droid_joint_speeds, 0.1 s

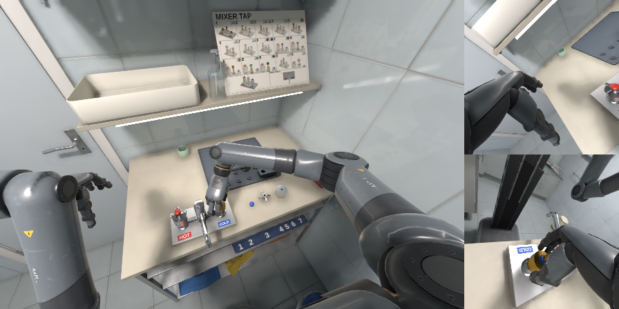R joints 57 42 -66 89 107 -81 -91, 481 -70 82, 0 1 -100, -78 63 1, 50, tips 17 13 124, 27 80 125, 6 80 125, -13 41 66. L joints 11 8 2 138 7 -112 7, 468 267 272, 0 0 -100, -100 0 0, 96, tips 17 13 122, 29 -106 123, 6 -107 125, -18 -107 121. Torso joints 761. Base. Camera 130 -22 682, 71 -19 -68, -26 -96 0

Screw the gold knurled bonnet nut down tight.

[-0.01, 0.07, 0.00, 0.13, -0.07, 0.10, 0.12, 0.58, 0.000, 0.000, 0.000, 0.000, 0.000, 0.000, 0.000, 0.000, 0.000, 0.000, 0.000, 0.000, 0.00, 0.00, 0.00, 0.00, 0.00, 0.00, 0.00, 0.00, 0.000, 0.000, 0.000, 0.000, 0.000, 0.000, 0.000, 0.000, 0.000, 0.000, 0.000, 0.000, 0.000, 0.000, 0.000, 0.00]
